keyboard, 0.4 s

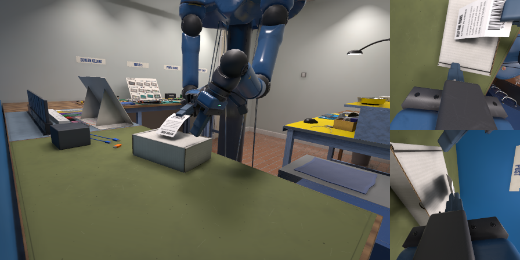R -46 126 746, -53 34 -78, -20 -94 -28, 0. L 9 153 621, -43 90 12, 54 14 83, 0. Base. Camera 272, 1 23 97, 100 -4 0

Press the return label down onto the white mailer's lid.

R> f28 L> a45 r1 w24 k2 l6
